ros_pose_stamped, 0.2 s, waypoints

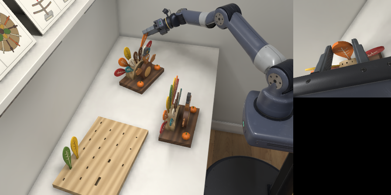R 715 -441 207, 87 14 -48, -24 -73 -64, 43. Base. Camera 386 1022 1096, 16 -72 -68, -98 -22 0
pose: {position: {x: 0.7155, y: -0.4409, z: 0.2073}, orientation: {x: -0.813, y: 0.280, z: -0.449, w: 0.241}}
gripper: {position: 0.0427}
base: {forward: 0.0000, left: 0.0000, turn_left: 0.000}

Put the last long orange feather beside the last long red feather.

pose: {position: {x: 0.7126, y: -0.4425, z: 0.2021}, orientation: {x: -0.814, y: 0.282, z: -0.448, w: 0.240}}
gripper: {position: 0.0317}
base: {forward: 0.0000, left: -0.0003, turn_left: 0.000}
